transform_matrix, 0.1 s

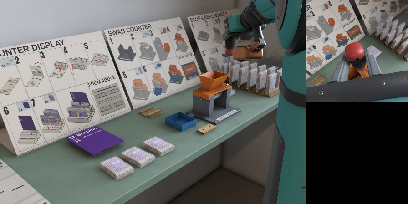R 593 -488 266, 77 -33 -55, -39 -92 0, 33. Camera -125 416 500, 72 -58 -39, -62 -78 0
matrix: 0.503 -0.390 0.771 0.593 -0.210 -0.921 -0.328 -0.488 0.838 0.003 -0.545 0.266; gripper: 0.033

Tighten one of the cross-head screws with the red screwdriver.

matrix: 0.504 -0.389 0.771 0.593 -0.210 -0.921 -0.328 -0.488 0.838 0.003 -0.546 0.263; gripper: 0.000
